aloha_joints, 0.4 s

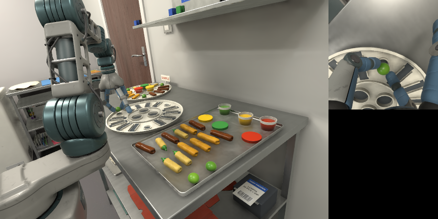R joints -6 -52 15 102 0 63 52, 423 332 44, 0 -1 -100, 99 10 0, 21, tips 0 -20 157, 114 0 146, 0 21 157, -114 0 146. Torso joints 469. Base. Camera 187 -472 320, 48 80 -37, 82 -56 -14
[-0.099, -0.916, 0.264, 1.778, 0.006, 1.107, 0.904, 0.13, 0.000, -0.020, 0.157, 0.114, 0.000, 0.146, 0.000, 0.021, 0.157, -0.114, 0.000, 0.146, 0.469, 0.000, 0.000, 0.000]

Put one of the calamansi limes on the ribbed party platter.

[-0.086, -0.922, 0.272, 1.806, -0.004, 1.063, 0.907, 0.04, 0.000, -0.019, 0.157, 0.114, 0.000, 0.146, 0.000, 0.017, 0.155, -0.114, 0.000, 0.146, 0.469, 0.000, 0.000, 0.000]
